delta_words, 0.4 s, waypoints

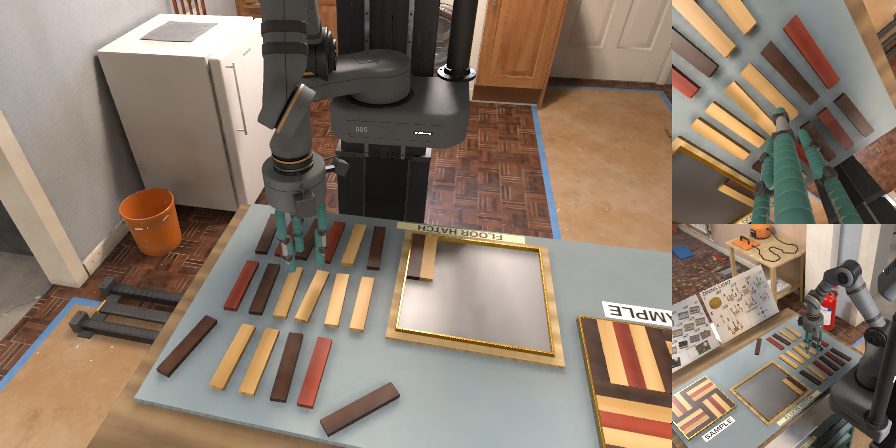R -82 599 636, 0 100 1, -98 0 22, 47. Base. Camera 667, -2 64 77, 100 4 0

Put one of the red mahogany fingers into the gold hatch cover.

R left 127 down 8 near 20 tipaway 0 B500500500
